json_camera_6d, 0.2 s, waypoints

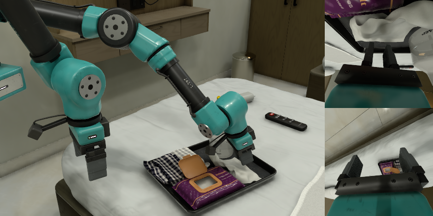R -161 117 761, 2 90 44, -47 -38 80, 94. L 258 154 1081, 34 81 48, -24 -42 87, 26. Camera 1170, -2 -90 -44
{"right": {"position": [-0.161, 0.117, 0.761], "rotation": [-0.885, 0.219, -0.411, -0.466, -0.379, 0.800], "gripper": 0.094}, "left": {"position": [0.258, 0.154, 1.081], "rotation": [-0.909, 0.414, -0.052, -0.243, -0.423, 0.873], "gripper": 0.026}}

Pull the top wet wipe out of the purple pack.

{"right": {"position": [-0.161, 0.117, 0.761], "rotation": [-0.885, 0.219, -0.411, -0.466, -0.379, 0.800], "gripper": 0.094}, "left": {"position": [0.265, 0.167, 1.085], "rotation": [-0.927, 0.374, 0.015, -0.159, -0.430, 0.888], "gripper": 0.027}}
